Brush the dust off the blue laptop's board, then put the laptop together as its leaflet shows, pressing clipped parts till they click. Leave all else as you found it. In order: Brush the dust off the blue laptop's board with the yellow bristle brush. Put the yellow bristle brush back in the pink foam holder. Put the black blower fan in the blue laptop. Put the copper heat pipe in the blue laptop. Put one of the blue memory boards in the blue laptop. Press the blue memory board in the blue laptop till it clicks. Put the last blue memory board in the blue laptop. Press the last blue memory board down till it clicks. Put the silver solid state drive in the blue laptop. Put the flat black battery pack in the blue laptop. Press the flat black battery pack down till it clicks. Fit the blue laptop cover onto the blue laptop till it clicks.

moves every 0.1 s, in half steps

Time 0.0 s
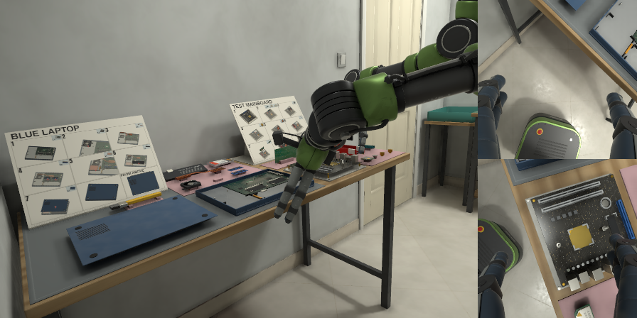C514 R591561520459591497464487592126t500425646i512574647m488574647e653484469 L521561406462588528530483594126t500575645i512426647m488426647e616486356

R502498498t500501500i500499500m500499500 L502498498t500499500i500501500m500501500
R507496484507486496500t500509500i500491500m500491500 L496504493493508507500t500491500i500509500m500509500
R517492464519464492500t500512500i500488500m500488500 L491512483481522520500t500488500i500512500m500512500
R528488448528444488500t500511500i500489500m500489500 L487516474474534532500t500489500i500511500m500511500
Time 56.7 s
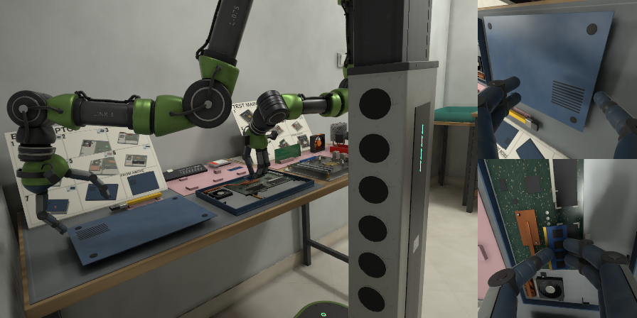C514 R506572487491599513559516421013t500486645i512516647m488516647e597515508 L404562412538588528430548447096t500557645i512444646m488445646e480509419

R507534482
hold
hold
hold
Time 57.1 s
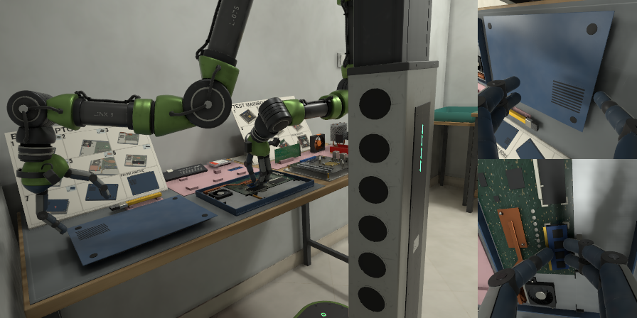C514 R506576485491599513559515421013t500486645i512516647m488516647e596515508 L404562412538588528430548447096t500557645i512444646m488445646e480509419

hold
R500502500490500502500
R498508502485500505500
R501512504485500505500
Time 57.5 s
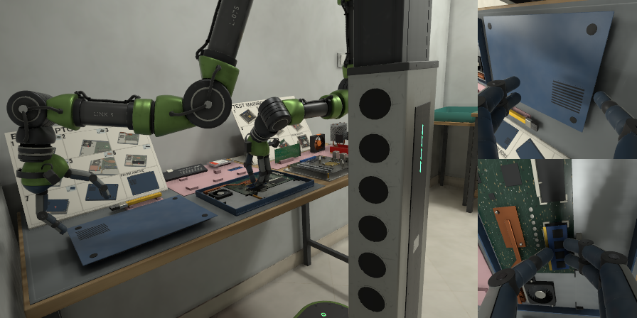C514 R506577485490599507559512420013t500486645i512516647m488516647e597515508 L404562412538588528430548447096t500557645i512444646m488445646e480509419

R503512504
R504508501
R504504501500500500500
R502504500503500495500
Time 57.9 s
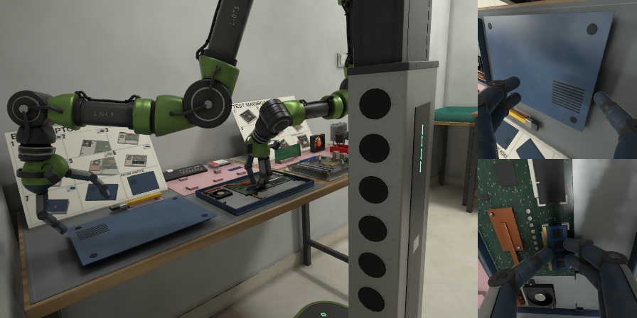C514 R506579486489599505558510419013t500486645i512516647m488516647e598515509 L404562412538588528430548447096t500557645i512444646m488445646e480509419

R502504498506500491500
hold
R502502498
hold
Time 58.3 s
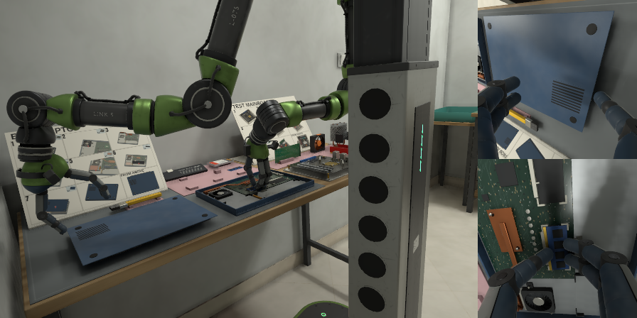C514 R506579485493600507559510420013t500486645i512516647m488516647e596515507 L404562412538588528430548447096t500557645i512444646m488445646e480509419

R504500499502500500500
hold
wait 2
Rt500509497i500493498m500493498
Rt500503499i500497499m500496499
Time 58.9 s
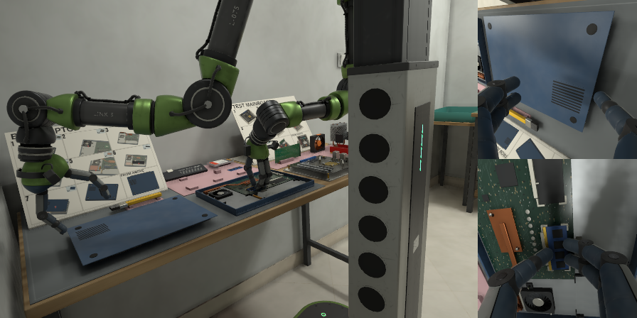C514 R506579485494599508559510420013t500486645i512516647m488516647e596515507 L404562412538588528430548447096t500557645i512444646m488445646e480509419

Rt500498500i500501500m500500499
R502500500t500496500i500502500m500502500
Rt500495500
hold
